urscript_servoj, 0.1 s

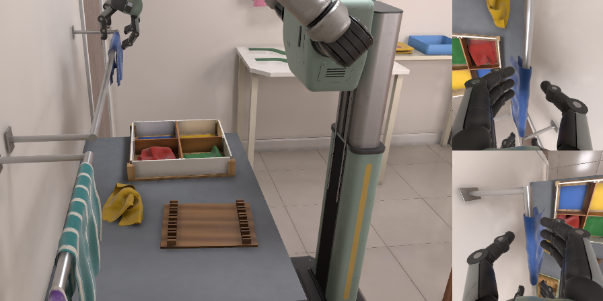R joints 136 32 -125 83 -70 23 -41, 672 -258 460, 37 0 -93, -93 0 -37, 44, tips 0 -32 145, 23 30 146, 0 30 146, -23 29 146. L joints 133 -14 -128 58 -62 39 -16, 673 -69 457, 37 0 -93, 93 -1 37, 45, tips 0 32 145, 23 -30 147, 0 -30 147, -23 -30 147. Torso joints 801. Base. Camera 578 1407 800, -15 -88 -44, -99 15 3
servoj([2.3695, 0.5533, -2.1843, 1.4573, -1.2247, 0.3942, -0.7089]) # right
rq_move(166) # right
set_thumb([0.000, -0.032, 0.145]) # right
set_index([0.023, 0.030, 0.146]) # right
set_middle([0.000, 0.030, 0.146]) # right
set_ring([-0.023, 0.029, 0.146]) # right
servoj([2.3158, -0.2418, -2.2379, 1.0075, -1.0870, 0.6885, -0.2834]) # left
rq_move(165) # left
set_thumb([0.000, 0.032, 0.145]) # left
set_index([0.023, -0.030, 0.147]) # left
set_middle([0.000, -0.030, 0.147]) # left
set_ring([-0.023, -0.030, 0.147]) # left
set_torso([0.801])
set_base([0.000, 0.000, 0.0000])

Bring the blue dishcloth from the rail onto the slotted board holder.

servoj([2.3626, 0.5665, -2.1819, 1.4748, -1.2142, 0.3774, -0.6999]) # right
rq_move(167) # right
servoj([2.3125, -0.2333, -2.2261, 1.0332, -1.0852, 0.6587, -0.2651]) # left
rq_move(166) # left
set_thumb([0.000, 0.031, 0.145]) # left
set_ring([-0.023, -0.030, 0.146]) # left
set_base([0.000, 0.000, -0.0004])
